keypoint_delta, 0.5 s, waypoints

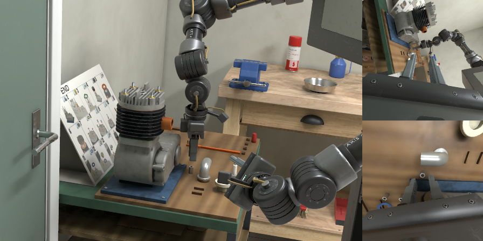R 88 669 1736, 1 100 0, 6 0 -100, 28. L 152 511 1263, -35 9 93, 47 -84 26, 30. Base. Camera 1542, 2 31 95, 100 -8 0

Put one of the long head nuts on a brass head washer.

R501544500497499500497500500 L500500500 B500500500
